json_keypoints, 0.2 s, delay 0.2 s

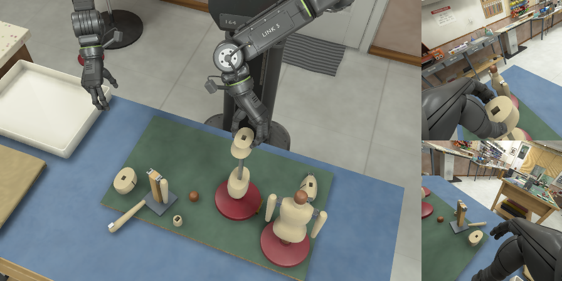R 433 -351 245, 0 31 -95, 100 0 0, 72, tips 13 -3 105, 19 82 106, 5 82 105, -8 34 55, -18 32 50. L 560 49 322, 33 -13 -93, -34 -94 1, 35, tips 13 -12 105, 20 -61 105, 5 -59 106, -9 -36 47, -18 -35 42. Base. Camera 1163 92 1149, -57 -12 -81, -20 98 0
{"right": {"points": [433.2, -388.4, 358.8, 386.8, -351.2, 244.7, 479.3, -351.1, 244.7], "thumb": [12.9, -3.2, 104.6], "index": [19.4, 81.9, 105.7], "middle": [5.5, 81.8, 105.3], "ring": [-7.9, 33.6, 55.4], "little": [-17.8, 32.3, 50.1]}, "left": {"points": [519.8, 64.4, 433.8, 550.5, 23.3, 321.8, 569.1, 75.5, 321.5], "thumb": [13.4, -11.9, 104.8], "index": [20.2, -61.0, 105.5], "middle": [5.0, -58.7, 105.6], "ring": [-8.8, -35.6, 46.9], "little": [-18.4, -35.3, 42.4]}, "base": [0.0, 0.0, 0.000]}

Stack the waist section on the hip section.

{"right": {"points": [433.2, -388.5, 358.7, 386.5, -351.4, 244.6, 479.5, -351.2, 244.6], "thumb": [13.0, -3.1, 104.6], "index": [19.5, 82.6, 105.6], "middle": [5.4, 81.3, 105.3], "ring": [-8.0, 33.3, 54.6], "little": [-17.5, 32.4, 49.4]}, "left": {"points": [523.6, 62.3, 423.5, 554.0, 30.6, 310.0, 567.7, 69.1, 310.3], "thumb": [13.9, -32.2, 100.9], "index": [19.2, -51.4, 103.6], "middle": [4.6, -47.8, 102.1], "ring": [-8.5, -35.3, 47.1], "little": [-18.1, -35.3, 42.3]}, "base": [-0.2, -0.2, 0.000]}
